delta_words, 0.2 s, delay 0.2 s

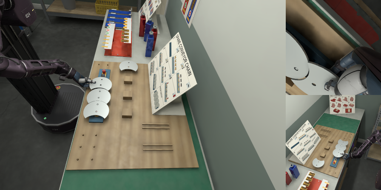R -214 650 572, 100 1 1, -1 100 -1, 0, tips 12 34 104, 20 42 105, 5 43 104, -9 36 47, -18 35 43. Base. Camera 1527, 8 78 61, 99 -11 0

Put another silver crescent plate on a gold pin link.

R left 1 up 9 away 1 tipaway 0 open 1t506540470i493478486m498480486r500500500l501499501 B500500500
